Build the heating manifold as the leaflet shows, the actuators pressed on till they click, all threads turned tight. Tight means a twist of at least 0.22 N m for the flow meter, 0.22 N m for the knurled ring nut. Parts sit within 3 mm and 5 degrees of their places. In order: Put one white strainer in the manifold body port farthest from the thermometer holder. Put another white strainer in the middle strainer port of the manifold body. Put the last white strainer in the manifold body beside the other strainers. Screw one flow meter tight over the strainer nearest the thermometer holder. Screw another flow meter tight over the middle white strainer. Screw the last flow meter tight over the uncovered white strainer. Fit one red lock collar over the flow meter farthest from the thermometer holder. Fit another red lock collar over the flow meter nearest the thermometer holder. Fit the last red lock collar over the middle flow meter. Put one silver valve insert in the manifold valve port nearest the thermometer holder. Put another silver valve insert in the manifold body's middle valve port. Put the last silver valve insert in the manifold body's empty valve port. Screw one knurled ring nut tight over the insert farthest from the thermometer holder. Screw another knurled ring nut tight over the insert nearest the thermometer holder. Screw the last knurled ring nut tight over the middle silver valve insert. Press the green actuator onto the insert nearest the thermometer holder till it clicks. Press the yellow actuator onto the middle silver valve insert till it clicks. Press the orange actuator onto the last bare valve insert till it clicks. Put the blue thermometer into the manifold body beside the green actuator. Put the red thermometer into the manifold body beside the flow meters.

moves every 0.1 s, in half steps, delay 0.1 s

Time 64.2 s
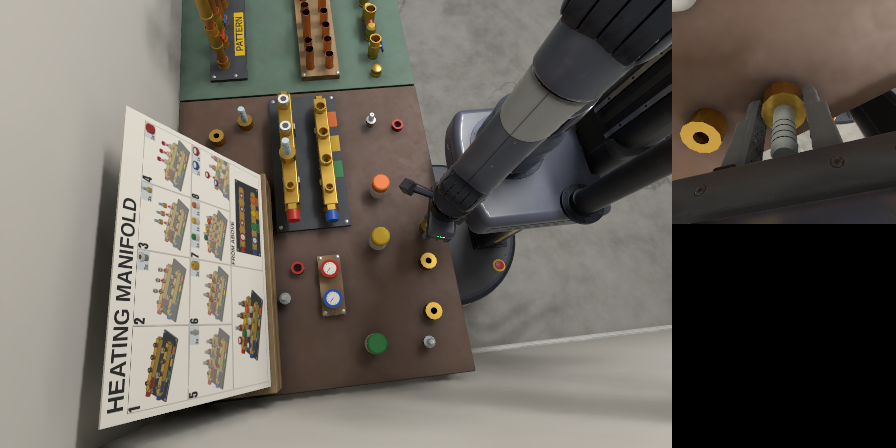C572 R556694313500600500513500599034e569551326

R456416532500448500500
R432432545500428498500
R419452552500416498500
R417470552500414500500
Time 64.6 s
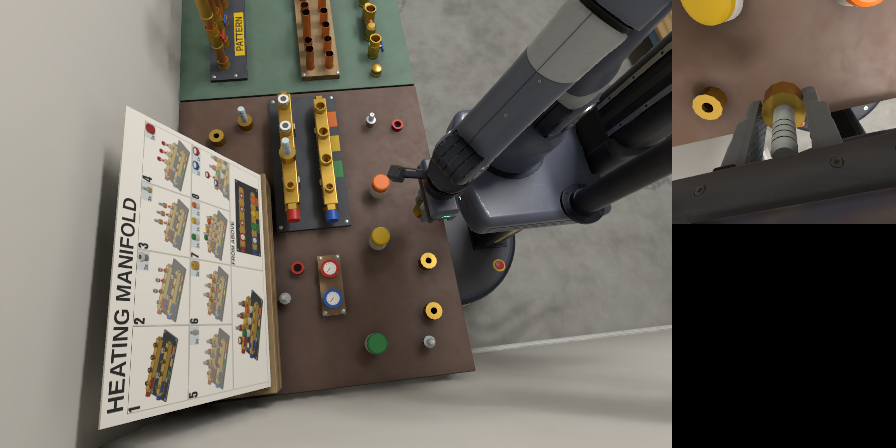C572 R545678320500600499470501595034e577544342

R419480552500412502500
R422484550500412502500
R422486548500410500500
R424488548502412500500
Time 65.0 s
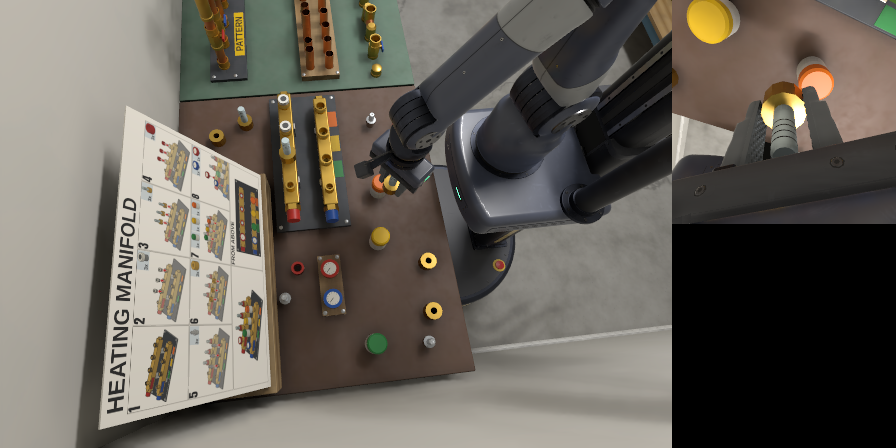C572 R528673330500600499418501557034e572545347

R428490546500414502500
R428490546500412502500
R426488548500412500500
R422488550500412500500
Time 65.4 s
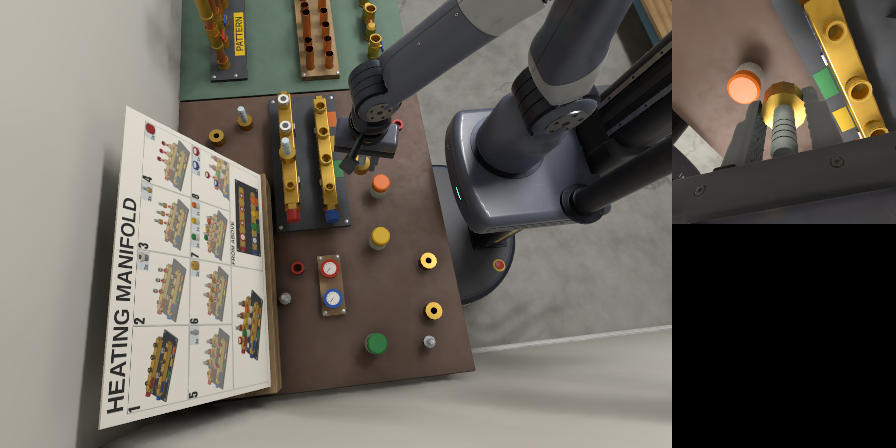C572 R512671340500600499400500496034e564548350

R419490552500412502500
R415490554500414502500
R411492557500418500500
R407494559500422500500
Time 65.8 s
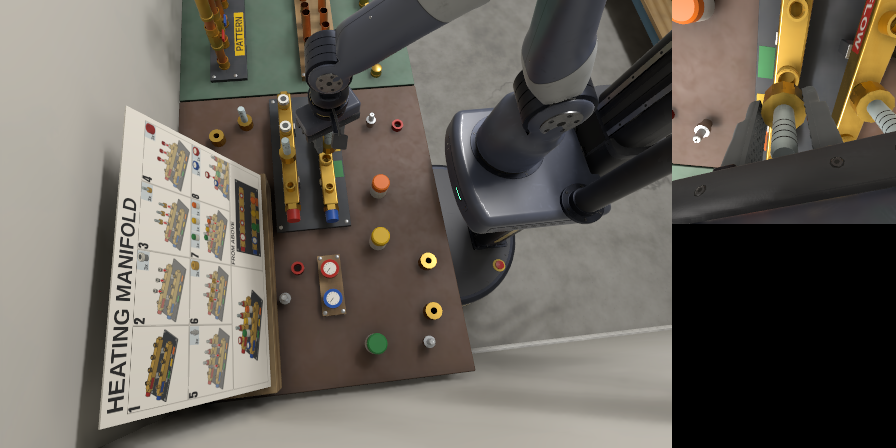C572 R493668352500600500423500436034e553553355

R417500552500444502500
R430504546500464502500
R455508530500482502500
R477510515
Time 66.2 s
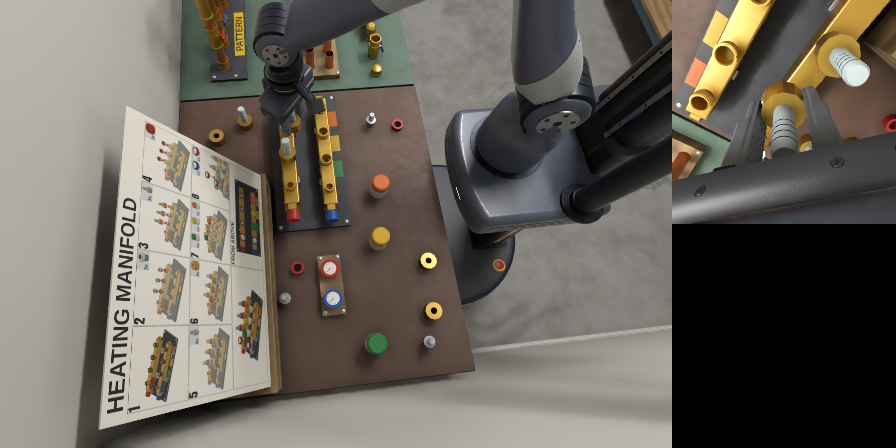C572 R476669362500600500451500413034e543560359

R490506506
R500502502
hold
hold
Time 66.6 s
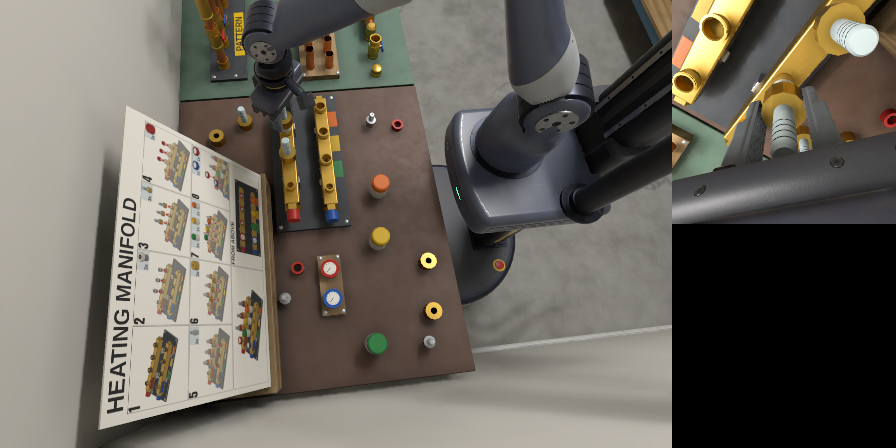C572 R474670364500600500452500412034e542561359

hold
hold
hold
R504498500
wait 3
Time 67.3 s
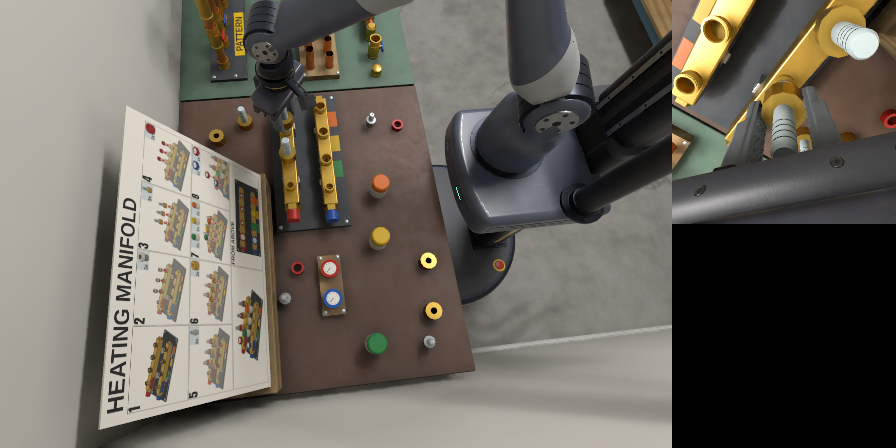C572 R475670363500600500452500412034e542560359

R502506500
R502514500
R502518502
R500518502
R500520500
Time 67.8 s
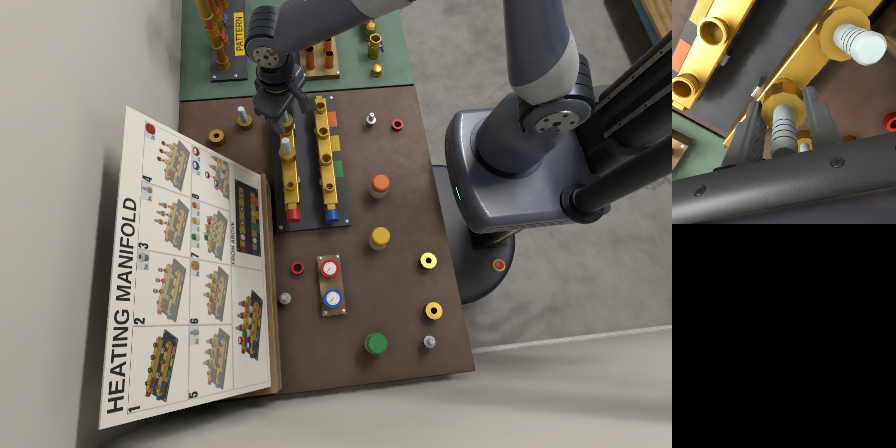C572 R475673363500600500452500412034e540562359

R502518500
R504510500
hold
hold
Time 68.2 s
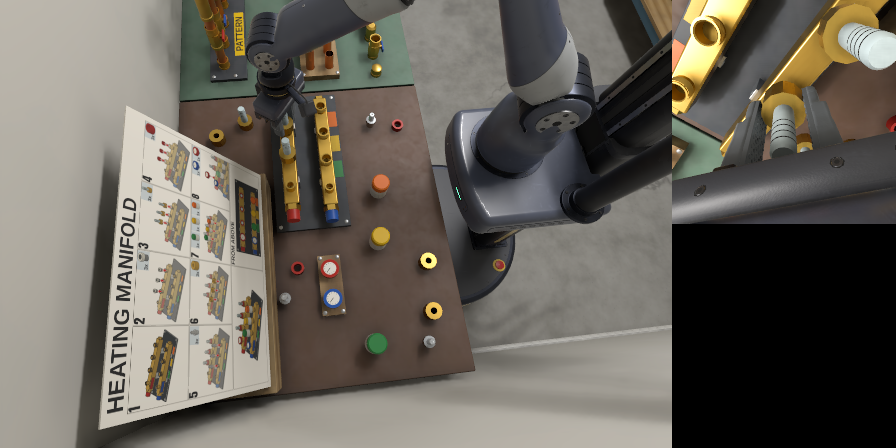C572 R475675364500600500452500412034e539563359

R504508500500548498500
R502508500500598498500
R502508498500618500500
R502508498500622500500
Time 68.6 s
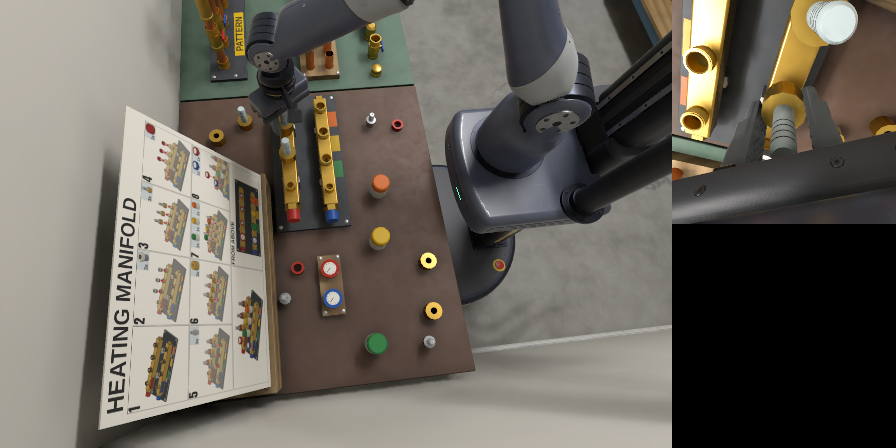C572 R475675364500600500412499452034e539563360

R502508498500620500500
R502508498500620500500
R502508498500622500500
R500508498500620500500
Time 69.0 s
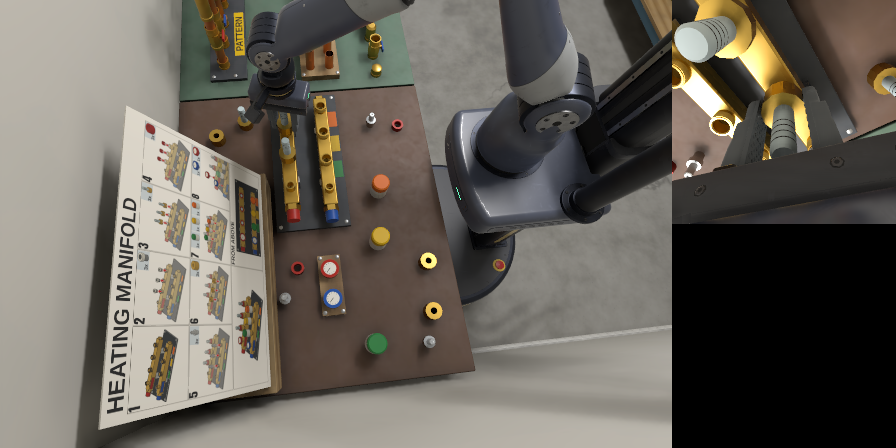C572 R475675364499600500408500538034e539563360

R500508498502618500500
R500508498502620500500
R500508498500620500500
R500508500500622500500
